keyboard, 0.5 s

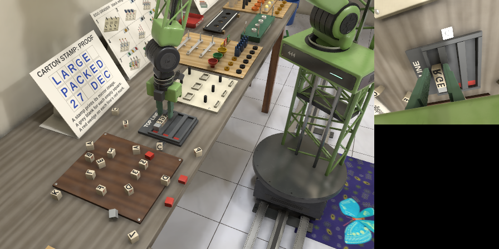R -77 759 955, 0 100 0, 90 0 -43, 30. Base. Camera 1611, 0 64 77, 100 0 0

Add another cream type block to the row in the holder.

> a39 r30 s71 q15
